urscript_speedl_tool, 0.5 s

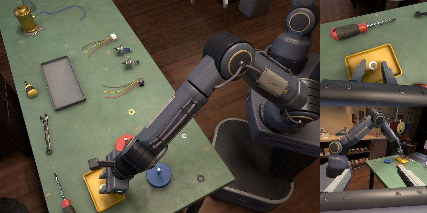R 177 564 841, -3 14 -99, -99 -14 1, 110. L -168 790 260, -54 84 -6, -11 0 99, 35. Camera 833, 0 82 57, 100 0 0

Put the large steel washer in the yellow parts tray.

speedl(in_tool([0.000, -0.001, 0.000, 0.00, 0.00, 0.00]), a=5) # right
rq_move(0) # right
speedl(in_tool([0.004, 0.000, -0.162, 0.00, 0.00, 0.00]), a=5) # left
rq_move(174) # left
